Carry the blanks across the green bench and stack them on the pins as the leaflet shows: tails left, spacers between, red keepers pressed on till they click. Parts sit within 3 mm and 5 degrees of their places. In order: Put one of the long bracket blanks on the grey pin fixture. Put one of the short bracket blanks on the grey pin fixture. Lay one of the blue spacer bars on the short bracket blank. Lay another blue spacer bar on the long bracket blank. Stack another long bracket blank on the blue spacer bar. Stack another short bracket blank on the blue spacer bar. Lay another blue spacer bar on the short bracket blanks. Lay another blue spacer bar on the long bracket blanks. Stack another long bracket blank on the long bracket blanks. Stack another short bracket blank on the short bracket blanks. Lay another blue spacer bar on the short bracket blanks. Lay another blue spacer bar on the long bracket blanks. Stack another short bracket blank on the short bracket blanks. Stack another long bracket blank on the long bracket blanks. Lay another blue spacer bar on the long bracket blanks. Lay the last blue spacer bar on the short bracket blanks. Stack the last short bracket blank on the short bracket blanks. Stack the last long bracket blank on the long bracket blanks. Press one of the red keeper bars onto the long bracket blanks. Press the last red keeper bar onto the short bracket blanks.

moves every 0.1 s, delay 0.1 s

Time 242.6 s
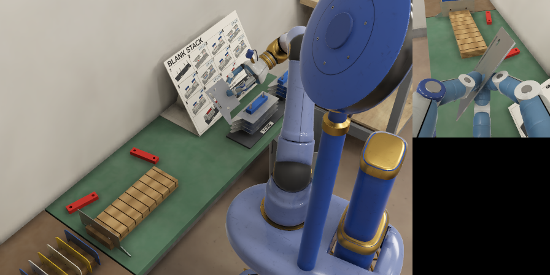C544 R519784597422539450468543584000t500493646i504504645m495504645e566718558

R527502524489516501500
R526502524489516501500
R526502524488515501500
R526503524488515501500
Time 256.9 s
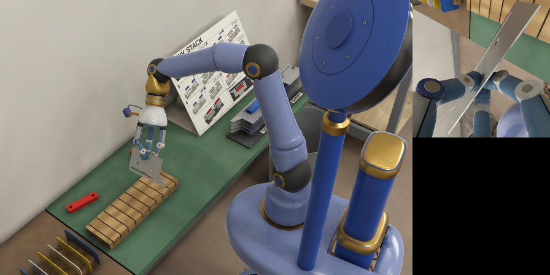C544 R460789532477573435578554532000t500493646i505504645m495504646e538711536

R537503533492513511500
R537503533493513511500
R537503532495514511500
R536503531497514511500
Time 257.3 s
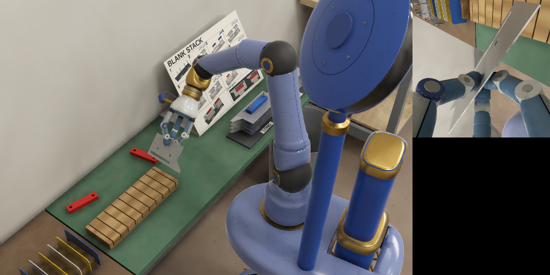C544 R473790545455561435573568513000t500493646i505504645m495504646e546709535

R536503531498514512500
R536504532498514512500
R536504531499515511500
R536504530501516510500
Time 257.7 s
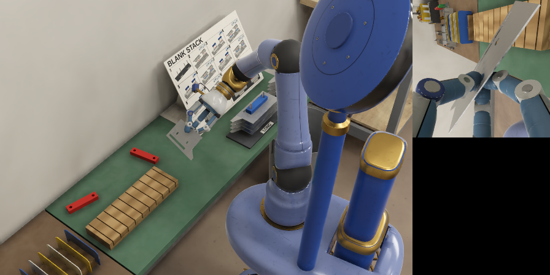C544 R488791559431548446560580496000t500493646i505504645m495504646e553708536

R536504530502516509500
R536505531503516509500
R535505530503516509500
R535505530503516509500
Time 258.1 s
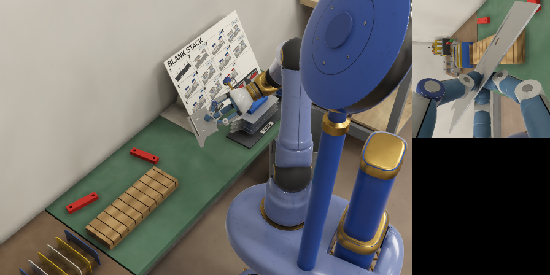C544 R503793573414538467544588486000t500493646i505504645m495504646e559709539

R535505530504516508500
R535505530505517506500
R534505530506518505500e518505509
R534505530506518505500
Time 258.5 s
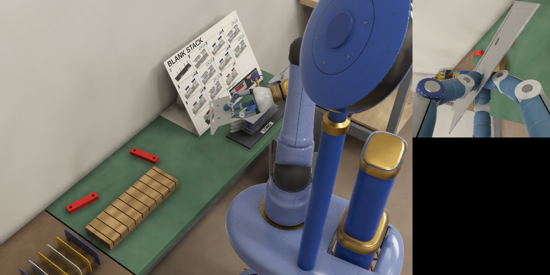C544 R520795589404528496529594483000t500493646i505504645m495504646e567712546

R534505530506518505500
R534506530506518504500
R534506530506518503500
R534506530506518502500
